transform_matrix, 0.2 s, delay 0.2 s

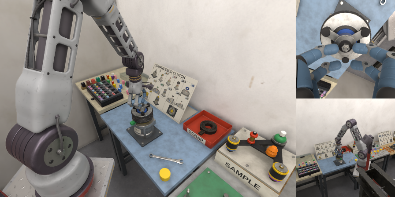R 661 -186 205, 0 0 -100, -96 28 -1, 23, tips 18 -19 131, 18 20 131, -18 16 130, -18 -16 130. Base. Camera -16 -313 709, 82 9 -56, 7 -100 -6
matrix: -0.278 -0.961 0.005 0.661 -0.961 0.278 -0.001 -0.186 0.000 -0.005 -1.000 0.205; gripper: 0.023; thumb: 0.018 -0.019 0.131; index: 0.018 0.020 0.131; middle: -0.018 0.016 0.130; ring: -0.018 -0.016 0.130
base: 0.000 0.000 0.000

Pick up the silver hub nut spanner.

matrix: -0.273 -0.962 0.005 0.660 -0.962 0.273 -0.001 -0.186 0.000 -0.005 -1.000 0.218; gripper: 0.028; thumb: 0.018 -0.023 0.131; index: 0.018 0.023 0.131; middle: -0.018 0.023 0.131; ring: -0.018 -0.023 0.130
